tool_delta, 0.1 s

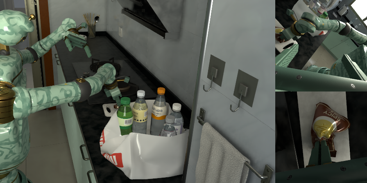R -66 690 1368, 30 93 23, 36 11 -93, 3. L -275 428 1420, 42 45 -79, -68 -43 -60, 110. Camera 729, 2 41 91, 100 -5 0

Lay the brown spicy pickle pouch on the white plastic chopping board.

R496500505500500499497 L500500500
